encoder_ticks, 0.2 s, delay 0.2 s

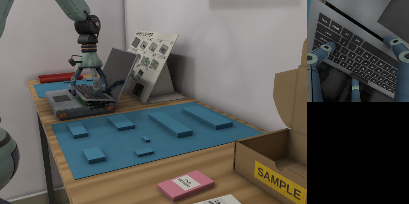R joints -25 12 119 -14 46 -56, 338 139 57, -4 -12 -99, -3 99 -12, 113, tips 0 -59 149, 63 27 148, -61 27 148. Torso joints 210. Base. Camera 70 -1006 345, 41 87 -28, 90 -43 -2
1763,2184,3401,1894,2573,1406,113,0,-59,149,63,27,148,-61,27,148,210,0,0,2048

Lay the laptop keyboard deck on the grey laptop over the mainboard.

1767,2182,3400,1896,2575,1399,140,0,-76,147,67,39,146,-69,41,146,210,0,0,2048
